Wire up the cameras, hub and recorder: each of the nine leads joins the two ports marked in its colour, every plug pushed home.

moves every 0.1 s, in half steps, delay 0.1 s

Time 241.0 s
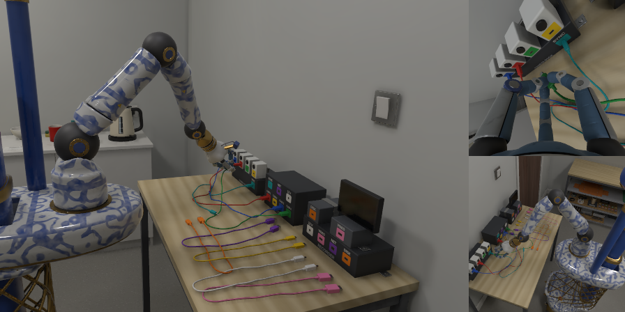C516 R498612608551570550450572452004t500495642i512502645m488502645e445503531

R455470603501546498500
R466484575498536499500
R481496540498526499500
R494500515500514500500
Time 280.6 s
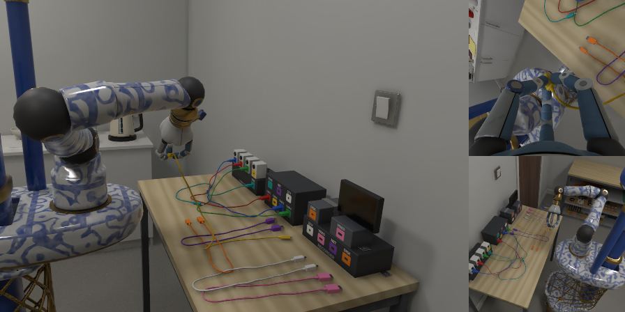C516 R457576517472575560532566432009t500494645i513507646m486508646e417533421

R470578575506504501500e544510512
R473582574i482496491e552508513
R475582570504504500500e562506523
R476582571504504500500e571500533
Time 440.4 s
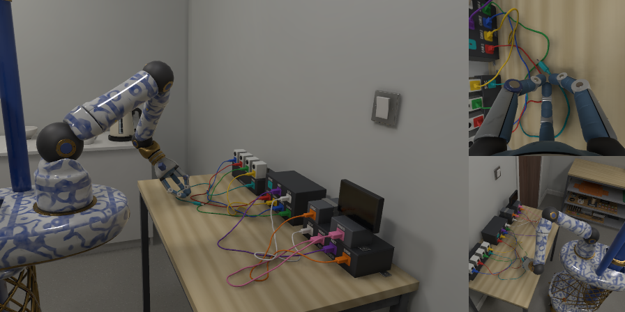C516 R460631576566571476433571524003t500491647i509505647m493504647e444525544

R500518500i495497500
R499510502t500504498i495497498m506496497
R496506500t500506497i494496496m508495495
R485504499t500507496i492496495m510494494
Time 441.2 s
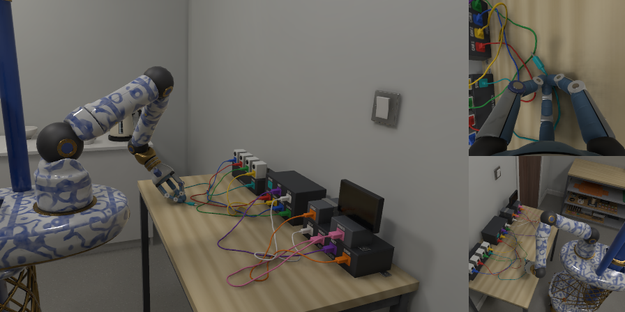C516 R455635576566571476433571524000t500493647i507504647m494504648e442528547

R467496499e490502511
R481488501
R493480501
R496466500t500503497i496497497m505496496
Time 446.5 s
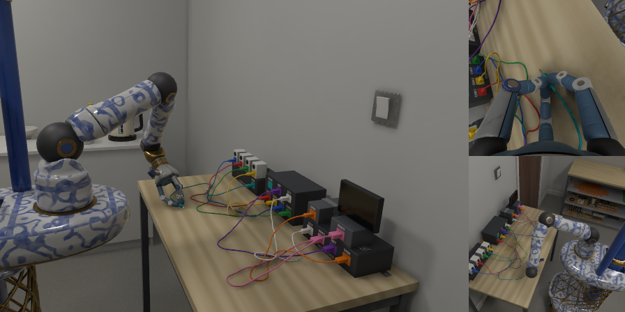C516 R455636568550571450450571550003t500494642i511503644m490503644e446532547

R500496500m515495492
R500490500
R500476500
R500464500i484496491m516496491e501478485
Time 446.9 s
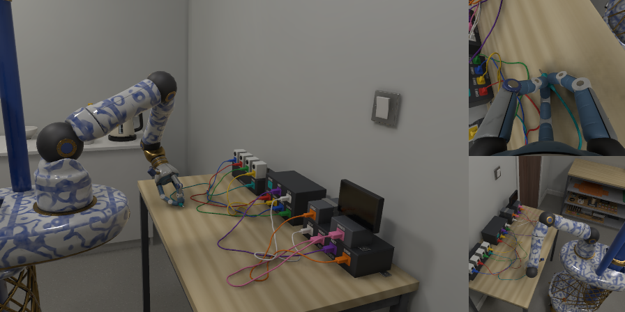C516 R455634568550571450450571550003t500494642i511503645m489503644e445531547

R500464500
R501470498t500503498
R500482500
hold
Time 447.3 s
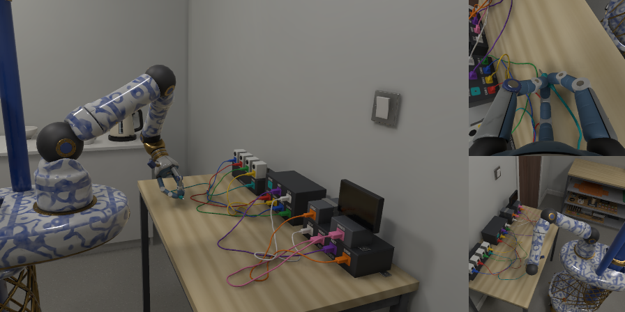C516 R455627568550571450450571550003t500494642i511503645m489503644e445526544

R500498500
hold
Rt500503499
Ri483497491
R505496498500498500500
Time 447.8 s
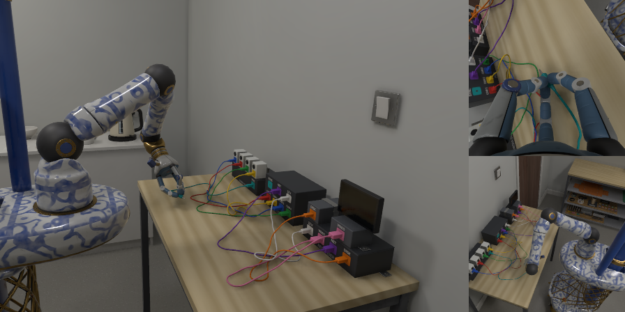C516 R455627568550571450450571550003t500494642i511503645m489503644e445526544

R514486498500492500500
R533472497499480497500m517497491
R557462494497464496500
R583460492497450496500
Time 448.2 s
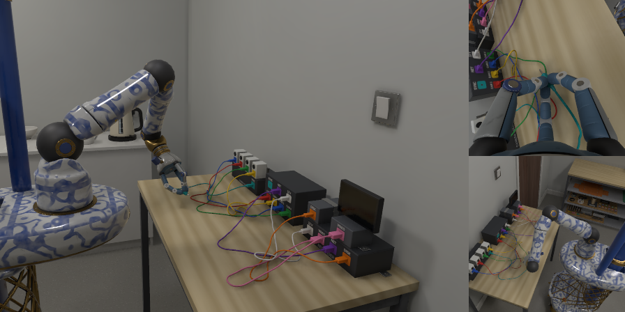C516 R461623568556570455446571544003t500494643i511503645m489503644e445522541

R604466491497438496500e511452427
R618474490496430495500
R625480489497424494500
R625482489499424493500i483497490
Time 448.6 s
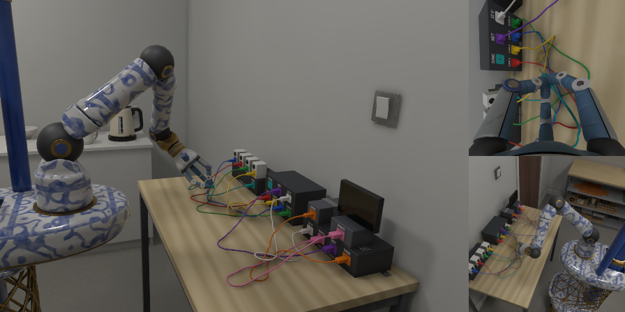C516 R485616567572567485434574513003t500494643i511503645m489503644e447512526

R625482489501424494500
R616488490500434496500
R599496496502448496500
R580504506502466496500
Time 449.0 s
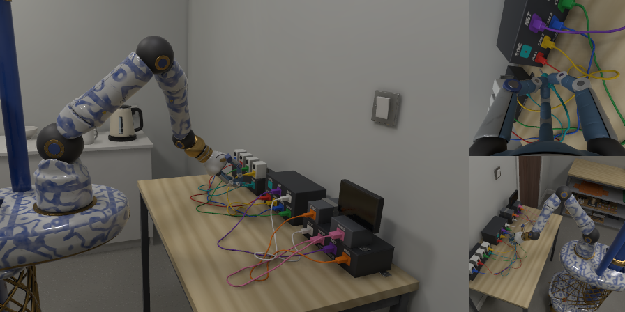C516 R511613566573564523439577480003t500494643i511503644m489503644e449507507

R564512511501484498500t500502499
R544512514i482497491m518497491
R528508512502498501500
R514502507i482497490m518497490
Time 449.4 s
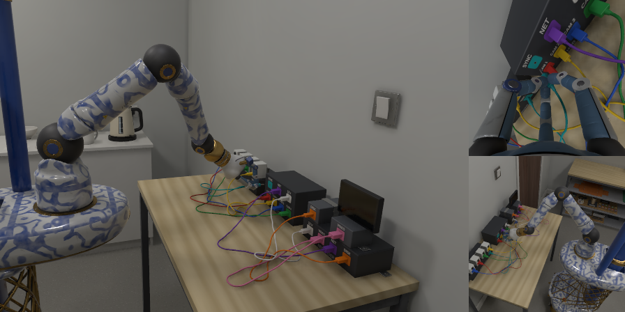C516 R523615569571563531442577474003t500494643i511504645m489503645e455512502

R505500503
R502500501501500498500
hold
hold
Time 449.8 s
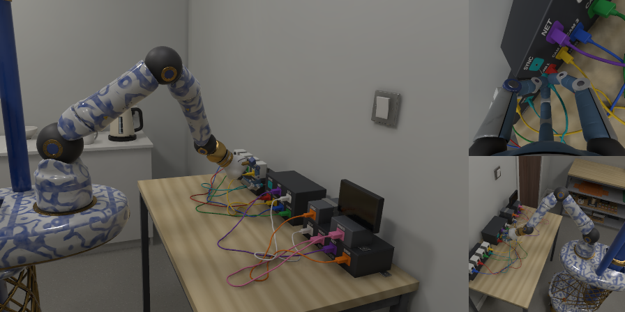C516 R524615570571563532443578474003t500494643i511504645m490503645e456513503

hold
R505500503501500498500
R509502505502500496500
R511504506502500496500
R512504506502500496500t500501500
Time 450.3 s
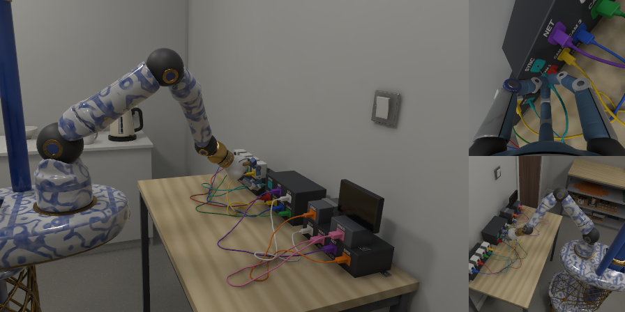C516 R526615570572561532444579475003t500494643i511504645m490503645e457514503

R512502506m519497490
R512500504i481497489
R510500503t500501499
R507498504
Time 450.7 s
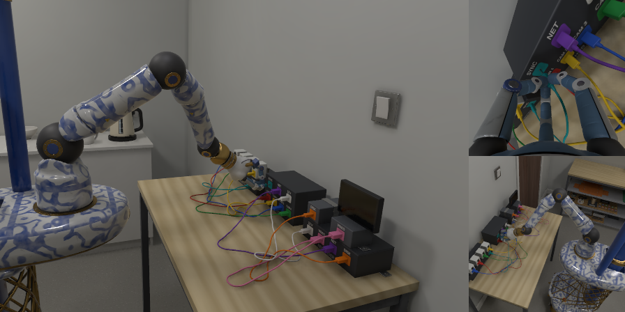C516 R528616572573560532445580475003t500494643i511504645m490503645e458516503

R510498503i482497490m518497490
R512498504
Rm518497490
hold
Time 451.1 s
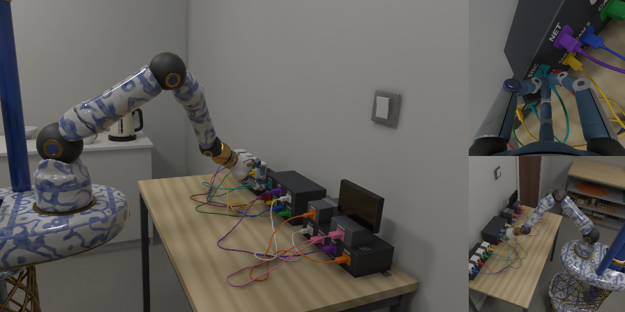C516 R529616572573561532445579475003t500494642i511505644m490504645e458516504

hold
R510500503t500506497i475492483m526492483
R512500504t500508496i472490480m528491480
R513500505m529490479
R516498504i472490479
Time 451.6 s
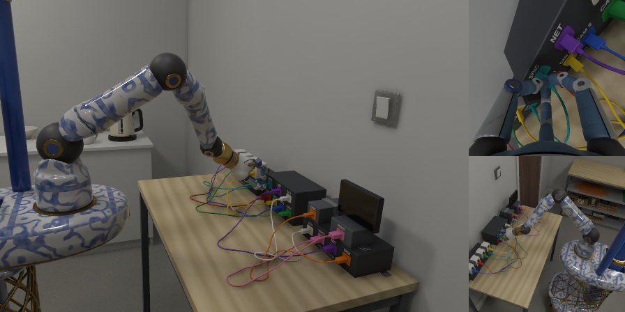C516 R530616572573561532445579475001t500496641i510505644m490504644e458517504

R519500507i472490480
R519500507t500505497i473491481m528491480
R520502506t500509493i476487482m524487482
R518502505
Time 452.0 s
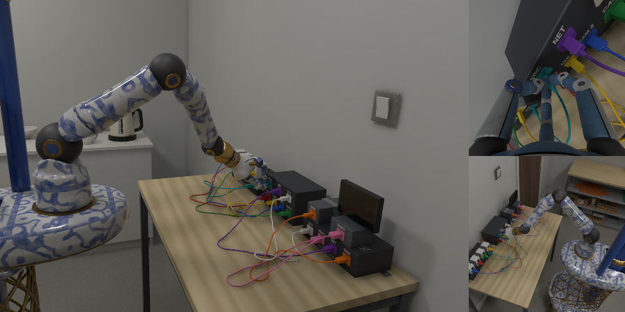C516 R531615573572561532444579475001t500498641i510506644m490505644e458517504

Rt500508494
R515502506i476487483m524488483
hold
R516502504
hold
R518502505
hold
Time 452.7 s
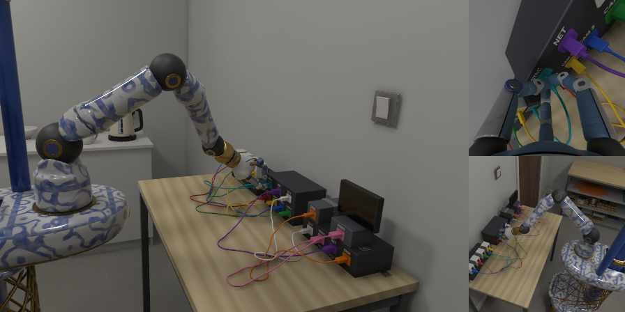C516 R532615573572561533444579475000t500499639i510505644m490503644e459517504

R516502504
hold
Rt500505497i481490488m519491488
R510502503t500502499i493496497m507497497
R505500503500500500500t500499500i500500501m500501500
R504500505t500499500i501501500m499501500
R504500502t500498500i501501500m499501500
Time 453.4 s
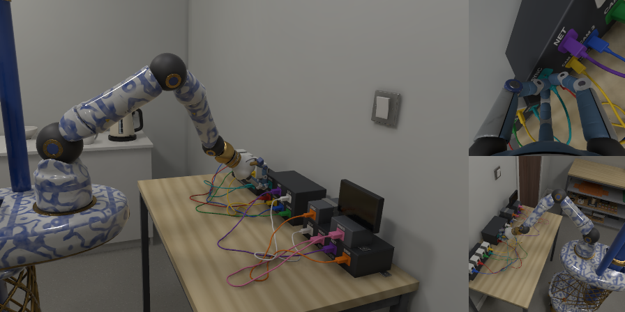C516 R532615573572561532444579475001t500499639i511505644m489503644e458517504

R500500500503500495500t500497501i501501499m499501500
R496500498506500489500t500491502i504503500m496503500
R494500499506500485500t500487505i506505501m494506501
R492498498507500483500t500487506i506505502m495506502
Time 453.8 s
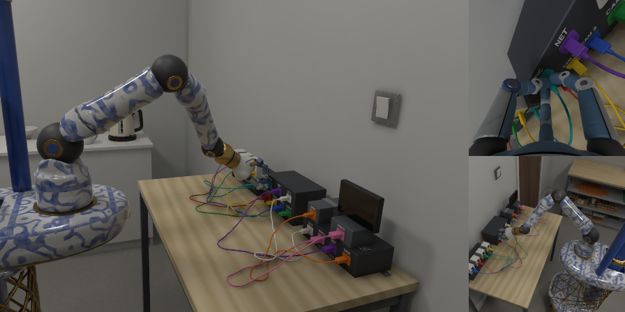C516 R532615573575556534449583477010t500493640i514507644m486505644e460519502

R488496496506500489500t500490505i503503502
R486496493502502496500t500493503i501501501m498502501
R481498490
R478500491499502502500
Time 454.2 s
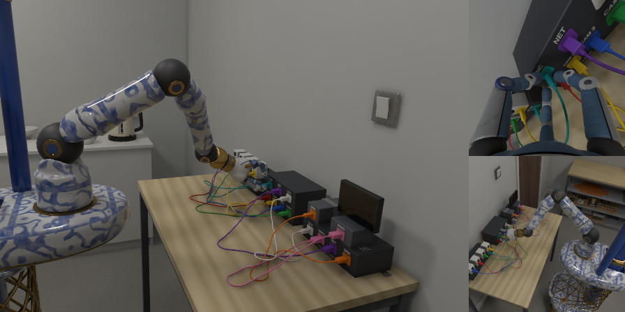C516 R530614572579550535454586480025t500481646i519511646m482510646e461520501

R481502490
R483502493t500499500
R490502497
hold
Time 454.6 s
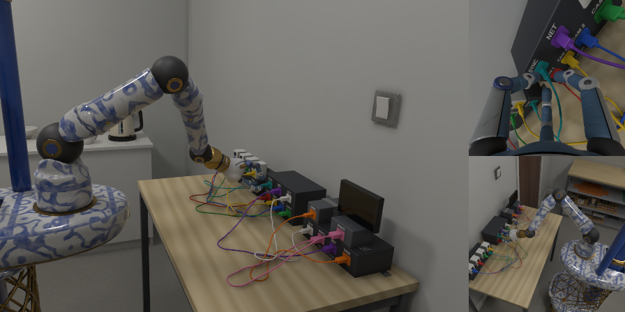C516 R525615570579551534453586480027t500479646i519511646m481511646e460518500

hold
hold
R498500499t500504500i496498500m503498500
R497502496500498500500
R497504496500496500500t500504500i496498500m503498500
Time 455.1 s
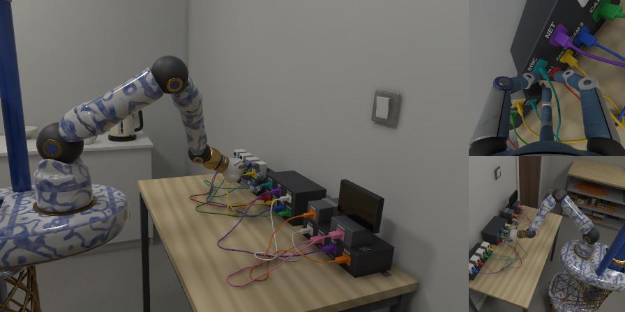C516 R525615570579551534453586480025t500480646i517510646m482510646e460518500

R497506496t500504500i496497500m504498500
R499506497502498501500t500504500i496497500
R499506497502498501500t500504500m504498500
R500504500500498500500t500504500i496498500m504498500
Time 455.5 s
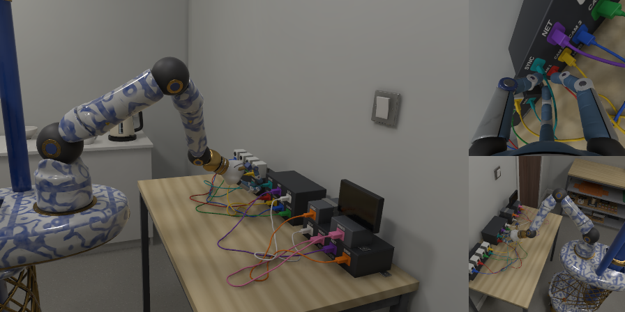C516 R524616569578551536453586479015t500485646i513507647m486508646e461519499

Rt500504500i496498500m504498500
R502500501t500504500i496498500m504498500
Rt500504500i496497500m504498500
R505498503501500498500t500504500i496497500m504498500
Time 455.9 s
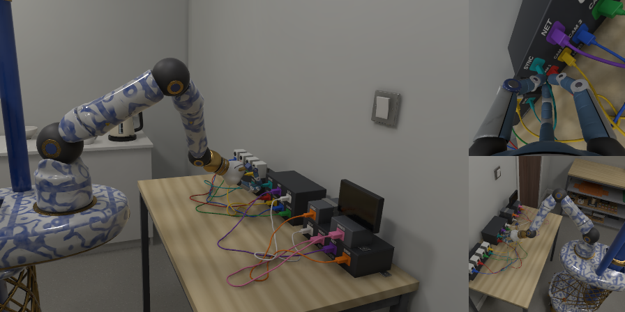C516 R524617569578551536453586479005t500490646i508505647m490506647e461520498

R507498504503500495500t500505500i496497500m504497500
R505500503505502487500t500499500i495497500m505497500
R505504503509502478500i494496499m503497499
R504506505512504472500t500504498i493495496m507495496
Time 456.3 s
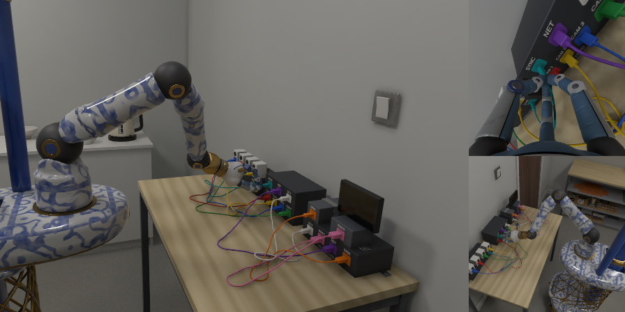C516 R525616570581545537459589482002t500492647i507505648m491506648e462522498

R507506504513504471500t500508497i491494494m510494494
R512502506508502480500
R516498508
R520498508
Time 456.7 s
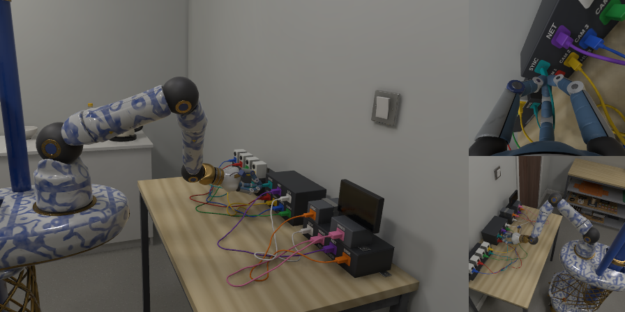C516 R525617570588529538473596489000t500494646i506504647m491505647e467531499

R524498510
Ri492494495
hold
Rt500505498i491493495m511492495
Ri489492494m512492494
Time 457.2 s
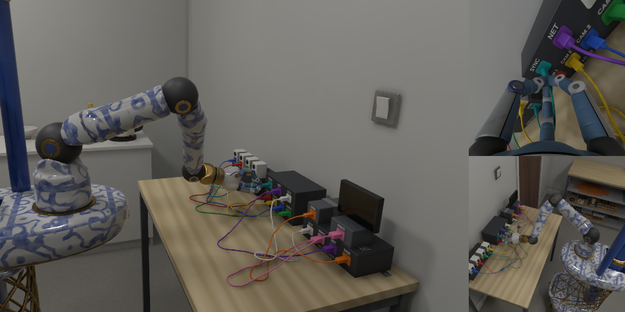C516 R526616570588529538473596489000t500495645i506506647m491507647e467531499

R521500507t500506497i488491493m513491493
R524500506t500507496i487490492m514490492
Rt500508496i486490491m515490491
R524498506t500508496m516489491
R524498506i485489491
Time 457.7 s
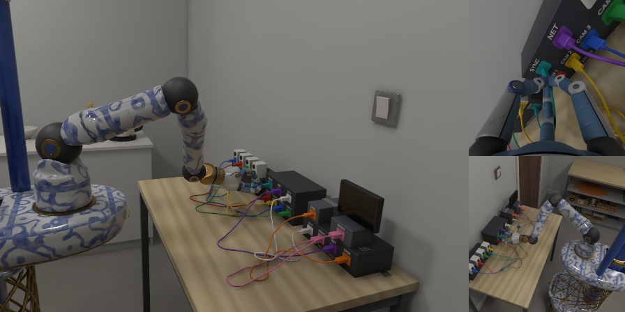C516 R526616570588529538473596489000t500496645i506506647m491507647e467531499

R524500506i486490491m515489492
Rt500505498i490492494m512491494
Rt500503499i492493496m509493496
hold
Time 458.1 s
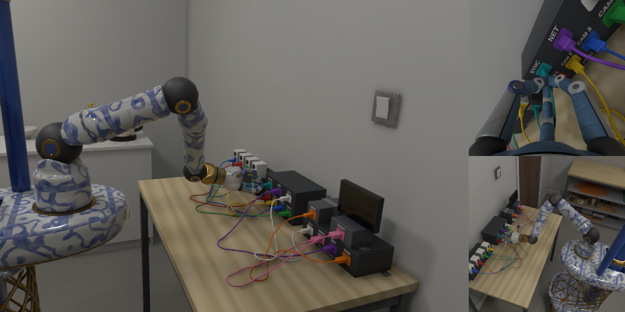C516 R527616570588529538473596489000t500496645i506506647m491507647e467531499

R515500506
R504498502t500498500i497496497m505495497
R492496498500500500500t500490501i505501499m497500499
R490496497t500485501i511505499m492503499
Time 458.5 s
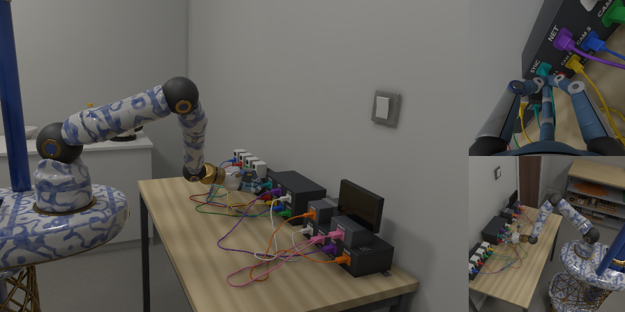C516 R526616570588529538473596489000t500495646i506505647m491506647e467531499

R488496496t500485501i512506500m490505500
R484494492t500491500i509505500
R482490491t500497500
R478478491i501501500m499501500
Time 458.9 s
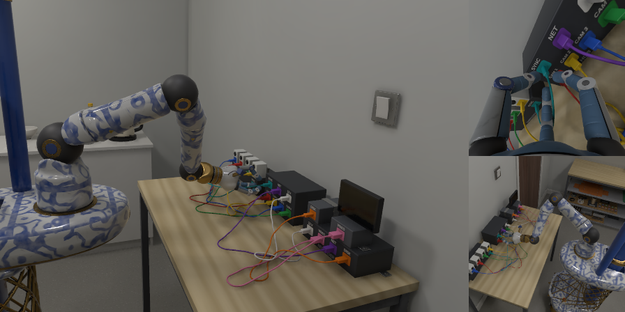C516 R523615569588529538473596489025t500479646i518510647m482510646e467530498

R475466492t500498500i502501500m498501500
R481468490498500504500
R483474489496500507500t500497500i502501500m498501500
R474468484496500512500t500493500i506504500m494504500
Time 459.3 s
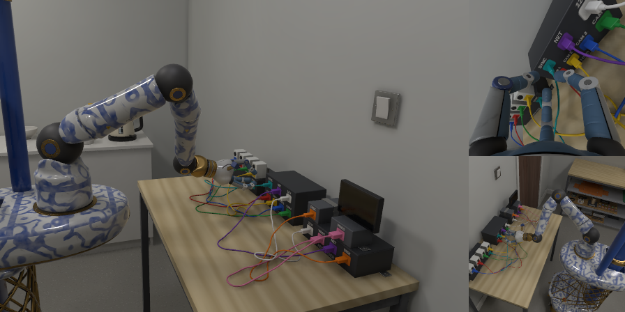C516 R518608566587532538471595488030t500477646i520511646m480511646e462521496

R464456479493502517500t500497500i503502500m497501500
R458450473492502520500t500493500i507504500m494504500
R454450471490500524500t500498500i502501500m498501500
R450452470488500528500t500493500i507504500m493504500
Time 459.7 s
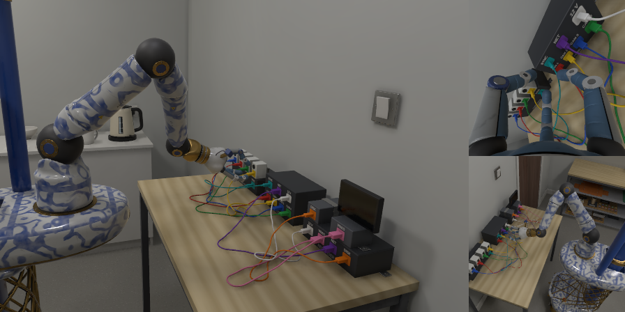C516 R510600562583544535459590483041t500471646i524514647m476514647e453508493

R449456469487502529500t500498500i502501500m497501500
R449460469487502529500t500493500i506504500m493504500
R452466471487502529500t500498500i502501500m498501500
R464474479491500522500t500493500i506504500m494504500
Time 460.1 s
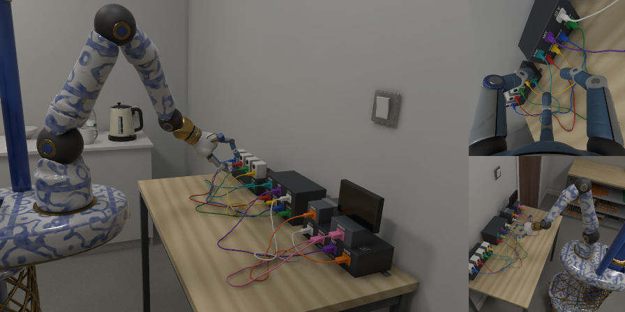C516 R499591555572563530442578475052t500466647i529517647m470517647e429490492

R476480490496500516500t500489500i510505500m491505500
R491490495t500484500i514508500m486508500
Rt500487500i512507500m488507500
Rt500492500
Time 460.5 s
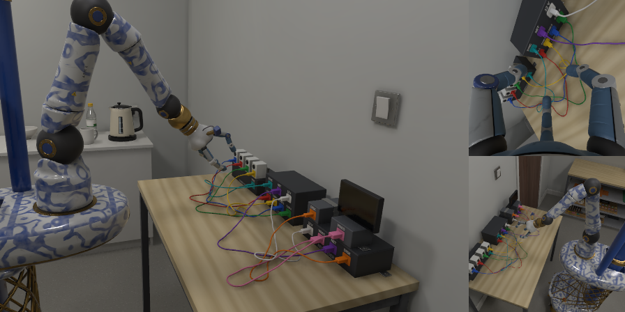C516 R494588552565570528435571473077t500453647i540523647m460523647e415484495

hold
hold
hold
R501500498
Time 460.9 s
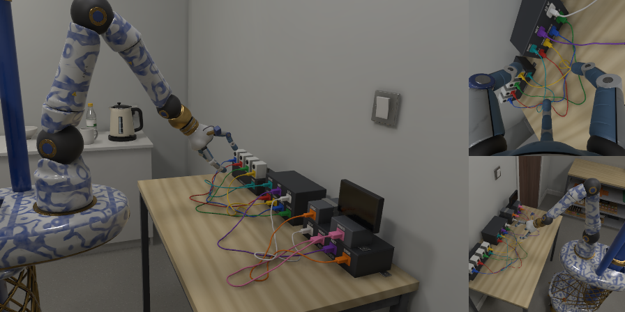C516 R494588552565570528435571473088t500448647i545526647m455526647e415484495

hold
hold
hold
hold
